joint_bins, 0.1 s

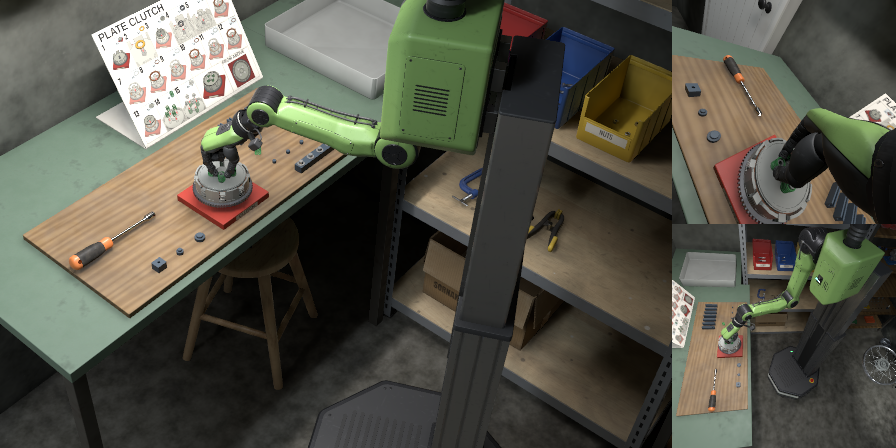R joints 4 1 98 -64 -4, 512 -166 968, 0 -6 -100, 100 5 0, 4, tips 15 32 124, 16 59 126, 7 44 65, -10 42 58. Torso joints 929. Base. Camera -66 1321 2317, 15 -71 -69, -97 -24 4

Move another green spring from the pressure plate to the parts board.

128 128 130 125 128 0 128 128 128 128 128 128 128 128 128 128 128 128 128 128 128 128
